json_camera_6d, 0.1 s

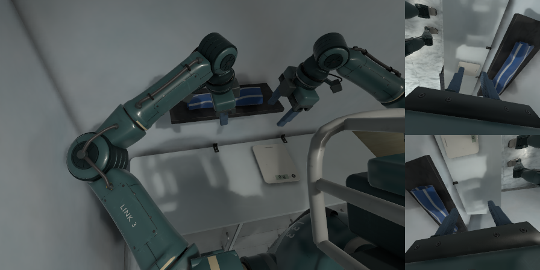R 217 -68 646, -28 53 80, 18 85 -50, 69. L 53 -57 615, 12 49 87, -19 -84 50, 38. Base. Camera 864, 4 -69 -73
{"right": {"position": [0.217, -0.068, 0.646], "rotation": [0.942, 0.001, 0.335, 0.177, 0.847, -0.501], "gripper": 0.069}, "left": {"position": [0.053, -0.057, 0.615], "rotation": [-0.974, 0.225, 0.004, -0.193, -0.845, 0.499], "gripper": 0.038}, "base": [0.000, 0.000, 0.000]}

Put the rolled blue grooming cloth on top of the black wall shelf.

{"done": true}
